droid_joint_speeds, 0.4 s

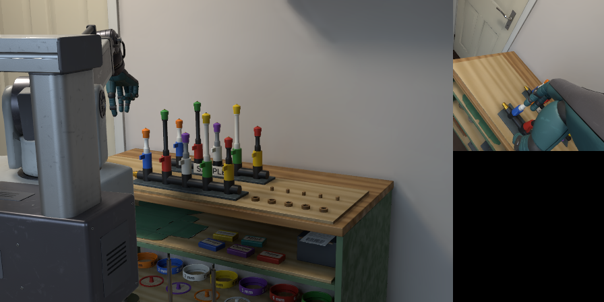R joints -19 101 16 -9 -65 15, 619 187 1103, 0 1 -100, 100 9 0, 50, tips 15 15 122, 24 80 123, 6 80 122, -9 32 78, -18 32 70. Torso joints 711. Base. Camera -927 -699 1384, 92 33 -23, 33 -94 -1

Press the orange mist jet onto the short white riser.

done
